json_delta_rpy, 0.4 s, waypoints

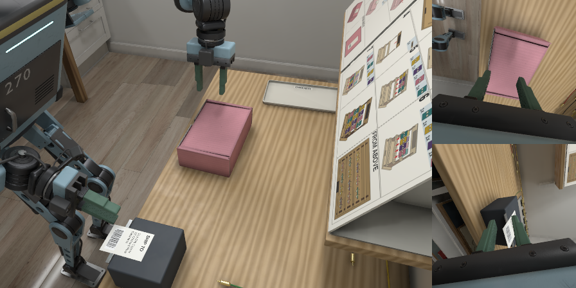R 518 -294 86, 92 2 -38, 38 1 92, 30. L 601 94 161, 1 -14 -99, 100 1 0, 51. Base. Camera 879 -624 682, -26 68 -69, 95 32 -3

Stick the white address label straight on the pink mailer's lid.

{"right": {"position": {"x": 21.9, "y": -1.0, "z": -13.1}, "rotation": {"roll": 0.1, "pitch": -11.4, "yaw": 0.4}, "grip": 0.25}, "left": {"position": {"x": 0.2, "y": 0.2, "z": -1.1}}, "base": {"forward": 0.2, "left": 0.0, "turn_left": 0.0}}
